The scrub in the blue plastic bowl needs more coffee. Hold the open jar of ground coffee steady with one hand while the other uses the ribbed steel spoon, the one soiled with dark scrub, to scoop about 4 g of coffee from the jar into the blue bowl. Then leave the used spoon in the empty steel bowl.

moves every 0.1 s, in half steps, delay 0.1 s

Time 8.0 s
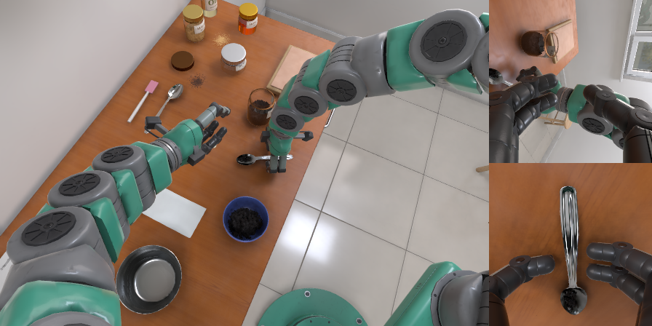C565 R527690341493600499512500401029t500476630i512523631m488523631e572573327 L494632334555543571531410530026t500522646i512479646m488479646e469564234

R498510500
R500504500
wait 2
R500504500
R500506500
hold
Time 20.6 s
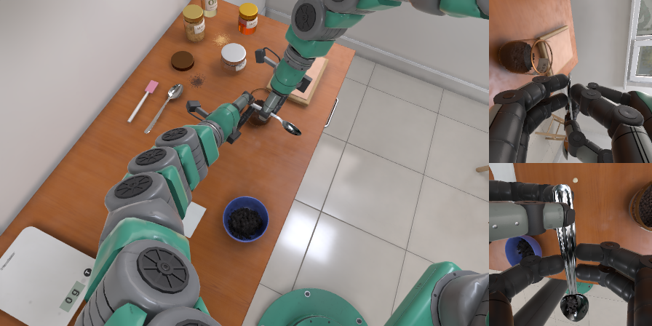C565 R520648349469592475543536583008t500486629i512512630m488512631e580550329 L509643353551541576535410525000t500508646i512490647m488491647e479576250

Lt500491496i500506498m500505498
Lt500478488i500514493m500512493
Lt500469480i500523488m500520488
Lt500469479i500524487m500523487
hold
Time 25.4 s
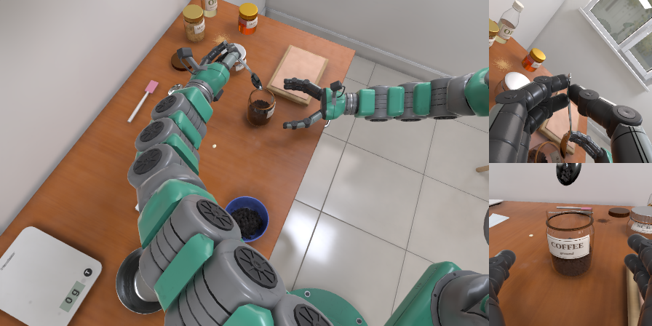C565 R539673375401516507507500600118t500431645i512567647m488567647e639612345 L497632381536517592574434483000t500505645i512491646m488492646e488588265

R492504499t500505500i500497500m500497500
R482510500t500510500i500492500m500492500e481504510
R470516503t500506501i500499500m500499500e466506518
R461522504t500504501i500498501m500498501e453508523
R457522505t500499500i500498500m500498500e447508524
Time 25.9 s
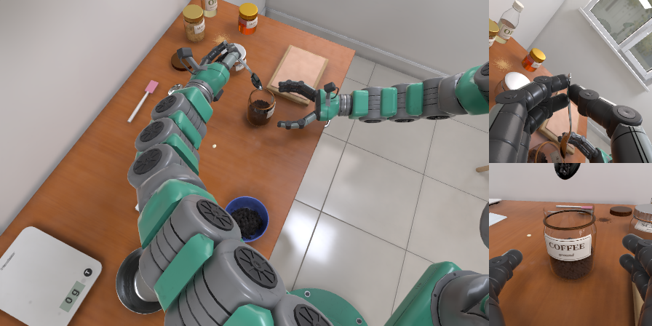C565 R535675375401516507507500600107t500439646i512563647m488563647e635613347 L497632381536517592574434483000t500505645i512491646m488492646e488588265

R457520505t500500499e449508523
R459516504t500501499e454506519
R466514502t500503499i500497499m500497499e460506512
R470510503t500503500i500497499m500497499
R472506501t500500501i500501500m500501500
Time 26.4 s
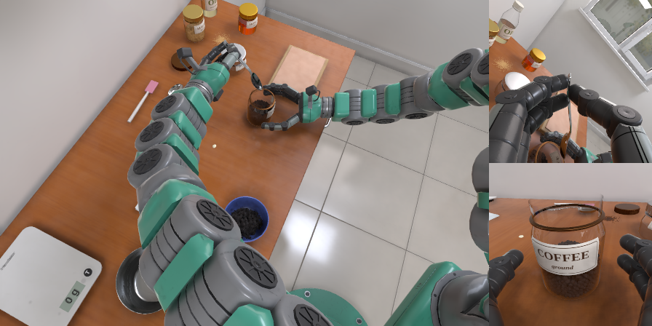C565 R525680376402516507507500600100t500441645i512559647m488558647e622615353 L497632381536517592574434483000t500505645i512491646m488492646e488588265

R476504501t500503501i500498501m500498501
R484502502t500501500i500498500m500499500
Rt500501500i500498500
Rt500504500i500496500m500496500
R500500500t500500499i500500499m500499500
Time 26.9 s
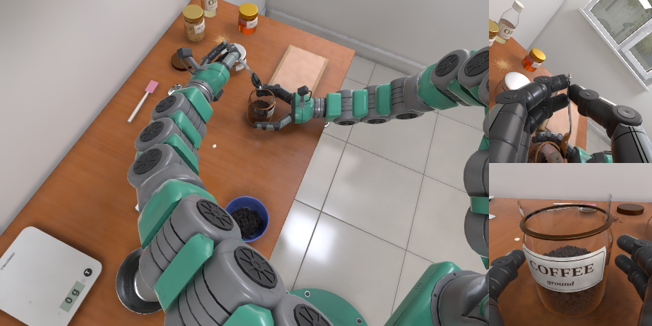C565 R520681376402516507507500600096t500443646i512556647m488556647e616616353 L497632381536517592574434483000t500505645i512491646m488492646e488588265

Rt500502500i500498500m500498500
Rm500498500
Rt500506500i500493500m500492500
Rt500511500i500488500m500489500
Ri500488500m500489500
Rt500508500i500488500m500488500
Rt500505500i500489500m500489500
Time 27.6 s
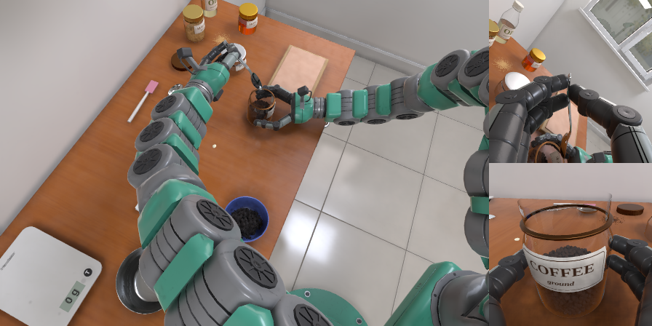C565 R520681376402516507507500600075t500453646i512545647m488545647e617616353 L497632381536517592574434483000t500505645i512491646m488492646e488588265

Rt500495500i500500499m500500499
Rt500501500i500498499m500498499 Lt500473482m500524485
Rt500507500i500495499m500495499
Rt500510500i500492500m500492500
Rt500511499i500487499m500487499
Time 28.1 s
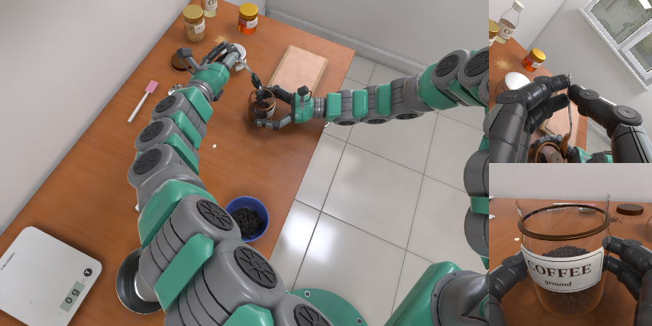C565 R520681376402516507507500600070t500453646i512540646m488541646e616616353 L497632381536517592574434483000t500505645i512491646m488492646e488588265

Rt500513499i500487499m500487499
Rt500514499
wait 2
L510506497503500508500
L521514494506500517500e502496496
L529522491507502525500e505498494
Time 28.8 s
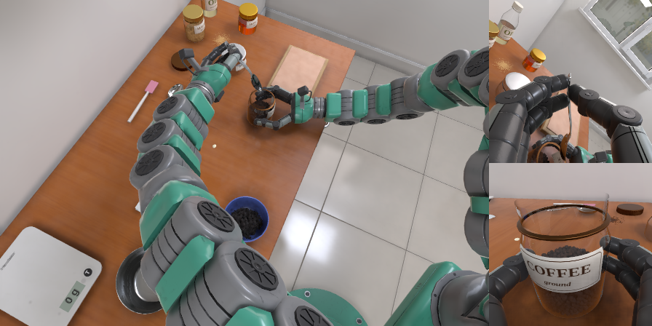C565 R520681376402516507507500600068t500454646i512538646m488539647e617616353 L499632381536517592576438482000t500505645i512491646m488492645e489589264

L529534489509502529500e507508493
L529550491509500529500e510522499
L527564491508500523500e508530505
L521564492504500517500e505532509
L513556495503500512500e503530510
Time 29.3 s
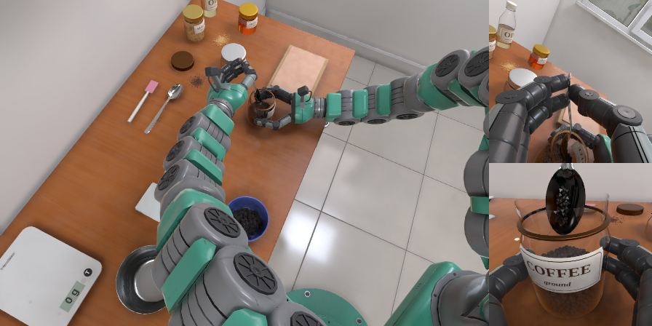C565 R520681376402516507507500600067t500454646i512538646m488539647e617616353 L506644379532517593588458478000t500505645i512491646m488492645e491593264

L511546495e503524512
L511538495500502504500e501518512
L510528497500502500500e501514510
L508524497498500496500e501514508
L506516497497500492500
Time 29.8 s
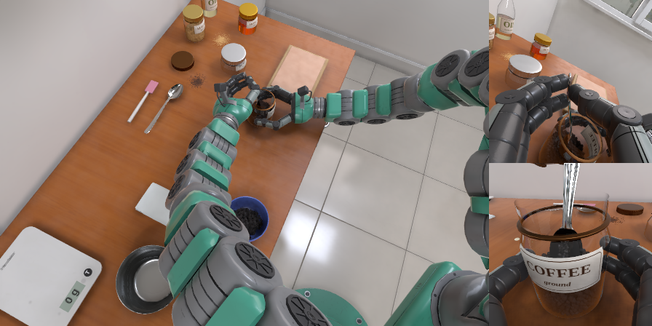C565 R520681376402516507507500600067t500454646i512538646m488539647e617616353 L509654378532518593589461477000t500505645i512491646m488492645e492599266

L506510499495500487500
L504504500494500483500
L502498500494500483500
L494490501496500483500
L490486503496500483500
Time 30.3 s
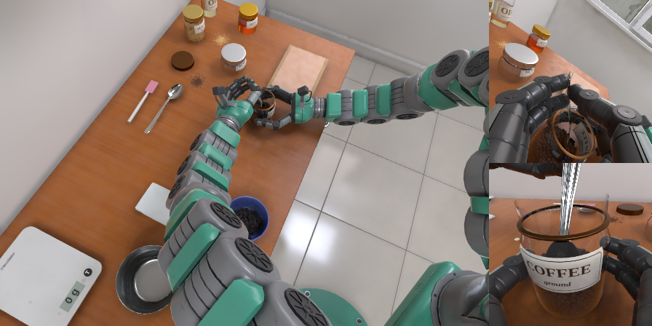C565 R520681376402516507507500600067t500454646i512538646m488539647e617616353 L510656377534518592584450479000t500505645i512491646m488492645e491600267

L485486504494500481500
L479488506492500479500
L477492508492502477500
L475498507493500475500
L477502508493500475500
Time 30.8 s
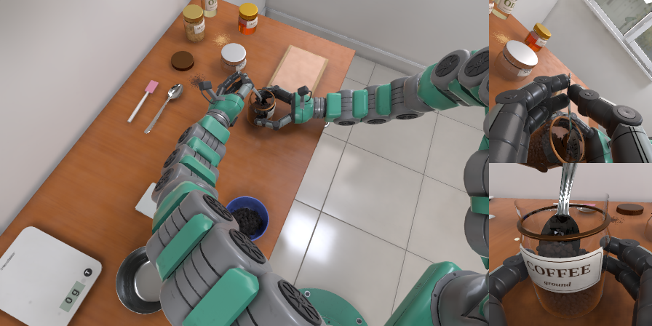C565 R520681376402516507507500600067t500454646i512538646m488539647e617616353 L505653379537516591573434482000t500505645i512491646m488492645e488598269

L479506506493500475500
L479508506493500475500
L477512506491498475500
L479512508491500475500
L479510508493500475500
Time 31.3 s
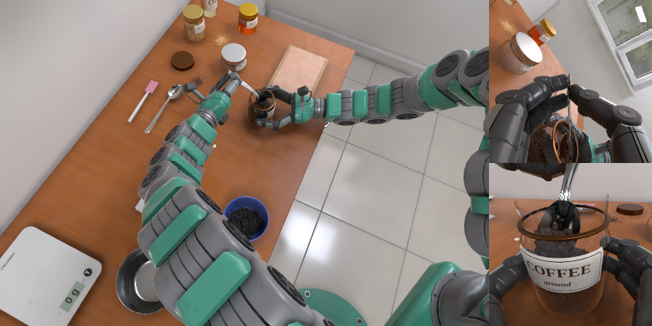C565 R520681376402516507507500600067t500454646i512538646m488539647e617616353 L500655380541515590556418488000t500505645i512491646m488492645e484601273

L479506508493500475500
L481504506493500475500
L479504506492498477500
L479502506492498477500
L483494506494500477500
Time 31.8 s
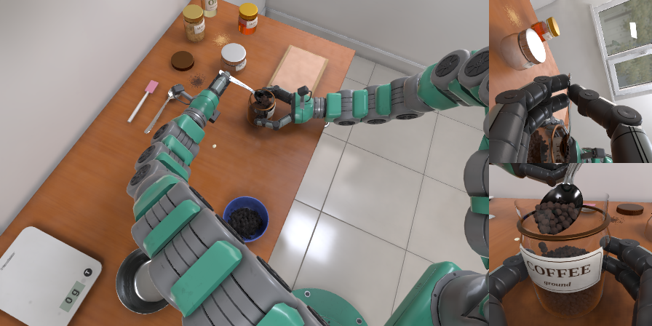C565 R520681376402516507507500600067t500454646i512538646m488539647e617616353 L495656382543512590537407494000t500505645i512491646m488492645e481606275

L483484504494500479500
L486480502496500483500
L492482503495500487500
L496490502497500492500
hold
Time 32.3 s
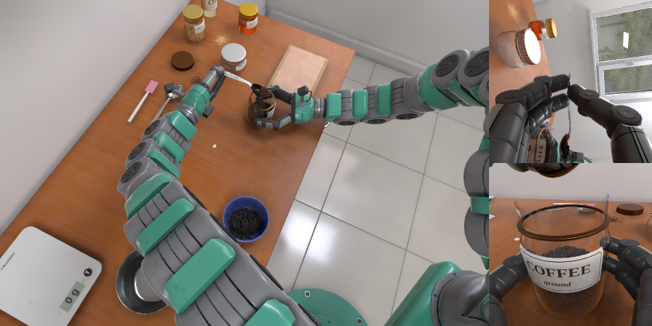C565 R520681376402516507507500600067t500454646i512538646m488539647e617616353 L491653383545509589522403499000t500505645i512491646m488492645e478606276

L500500500
hold
hold
Lt500473483i500525485m500524486
L499500494500502500500
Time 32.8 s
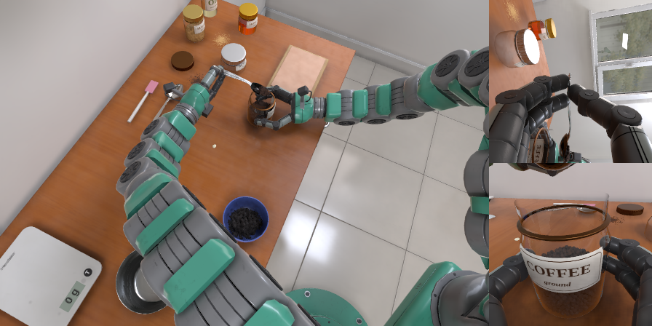C565 R520681376402516507507500600067t500454646i512538646m488539647e617616353 L491653383545509589522402499000t500505645i512491646m488492645e478606276

L498502480500506500500
L494502461500510500500
L492504445500516500500
L488504430500522500500
L488506424500526500500
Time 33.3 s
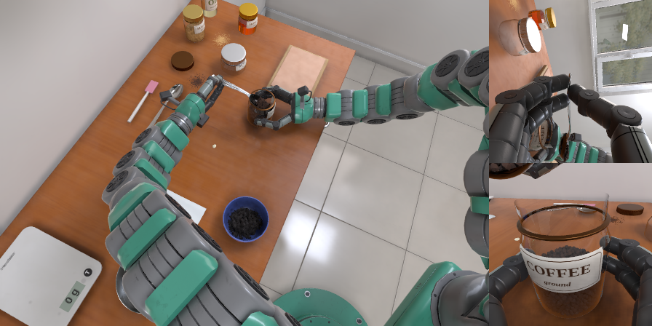C565 R520681376402516507507500600067t500454646i512538646m488539647e617616353 L491653374552509585522402497000t500505645i512492646m488492645e473605272

L488506422500526500500
L488508422500526500500
L488508422500524500500
L488506422500524498500
L490506424500526498500
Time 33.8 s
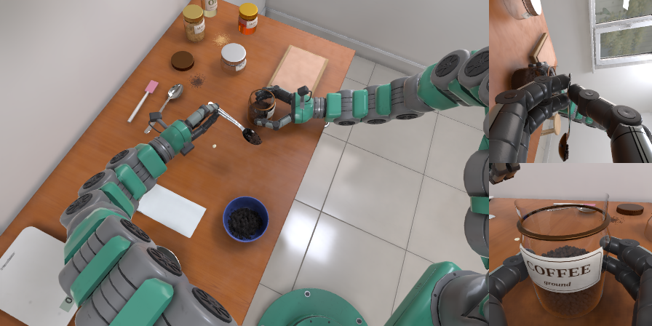C565 R520681376402516507507500600067t500454646i512538646m488539647e617616353 L489655354568509573521402493000t500505645i512492646m488492645e461604263

L488508424500526500500
L488508424500526500500
L490508426502524500500
L494514431502522502500
L497522437506520505500
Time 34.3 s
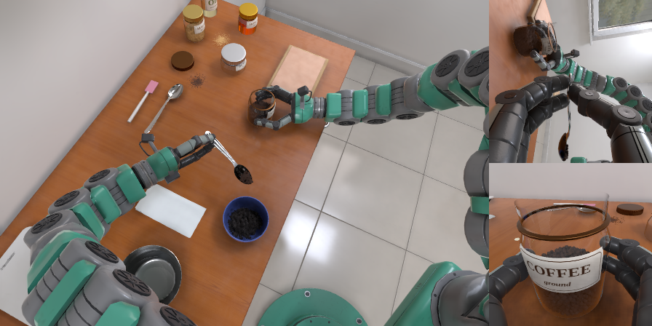C565 R520681376402516507507500600067t500454646i512538646m488539647e617616353 L487657334581509558519403488000t500505645i512492646m488492645e452606255

L500528446509518507500
L501528454511516509500
L504518462515512512500
L507504473519508514500
L510494481523504515500
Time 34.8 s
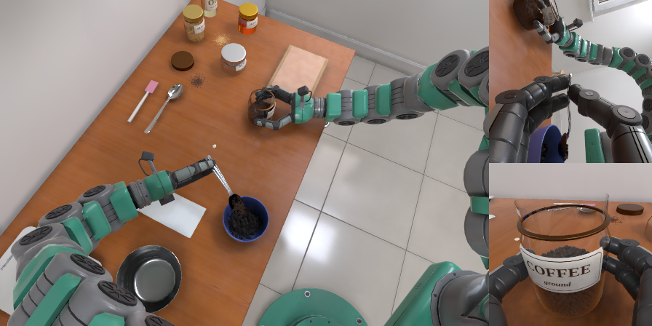C565 R520681376402516507507500600067t500454646i512538646m488539647e617616353 L487662322587511548525406476000t500505645i512492646m488492645e447608251

L510486485524502517500
L510482485524500519500
L510480485524500519500
L514482481522500517500
L516480480524502517500
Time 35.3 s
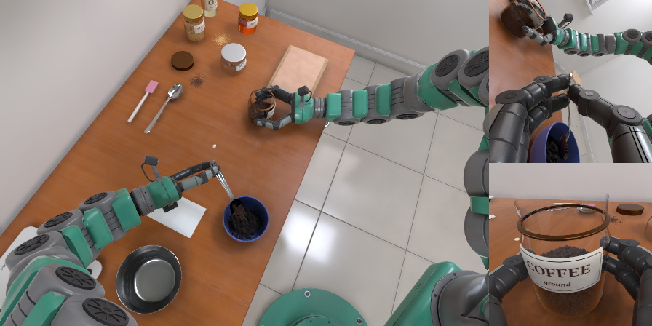C565 R520681376402516507507500600067t500454646i512538646m488539647e617616353 L490659318585514550539419457000t500505645i512492646m488492645e448601247

L514476479524502519500
L514478479524500519500
L515480477522500517500
L515478477522502517500
L515482477522502517500
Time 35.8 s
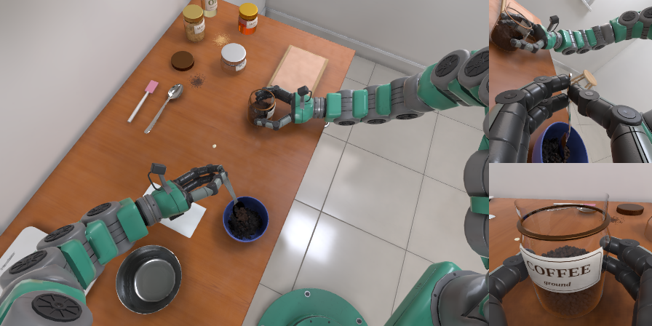C565 R520681376402516507507500600067t500454646i512538646m488539647e617616353 L494653312583516554550437441000t500505645i512492646m488492645e450593239

L517486478522500517500
L517486478520500516500
L517486478521502514500
L517488476519502514500
L517488476519500514500e503482470
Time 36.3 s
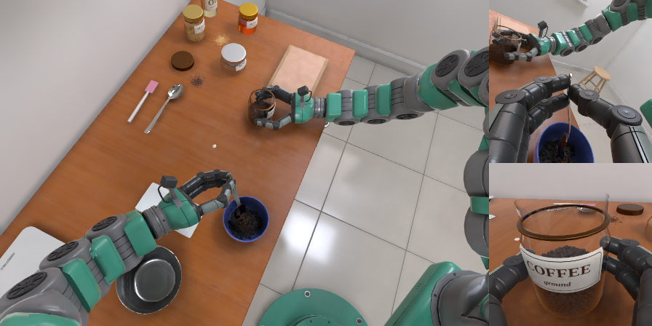C565 R520681376402516507507500600067t500454646i512538646m488539647e617616353 L499649307581518557558457431000t500505645i512492646m488492645e451587230

L515488477519500514500
L512490483515502512500
L507492489511502507500
hold
hold
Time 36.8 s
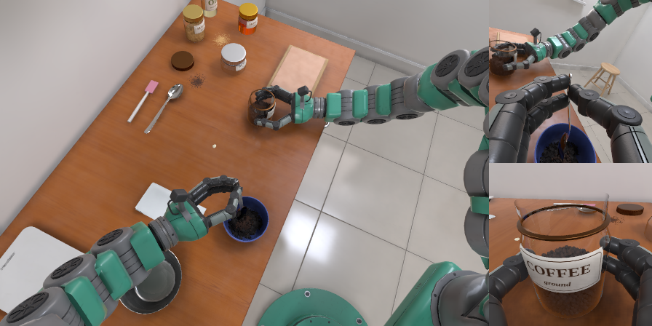C565 R520681376402516507507500600067t500454646i512538646m488539647e617616353 L502647302579518559561472426000t500505645i512492646m488492645e452584223

hold
hold
L500500500500500502500
hold
L497488508496498498500
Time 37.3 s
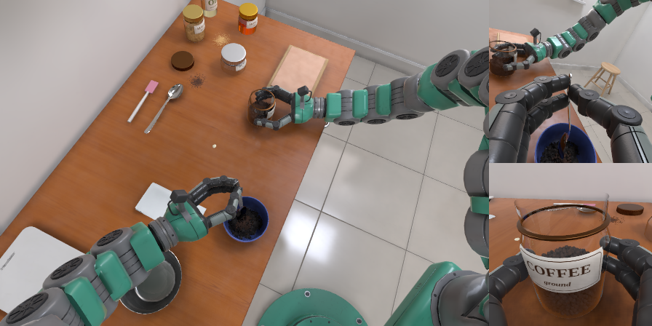C565 R520681376402516507507500600067t500454646i512538646m488539647e617616353 L502647302579518559562473426000t500505645i512492646m488492645e452584223

L494472517491496493500
L491458541489490491500
L493456566487482489500
L495458586487474487500
L497462596489468487500
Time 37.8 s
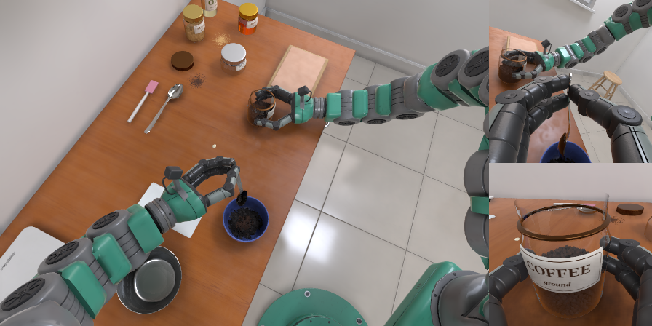C565 R520681376402516507507500600067t500454646i512538646m488539647e617616353 L500638312575518564565462434000t500505645i512492646m488492645e455579226

L499470602491466489500
L503474603491468491500
L505482605493470493500
L510488606495472493500
L512496608497474494500
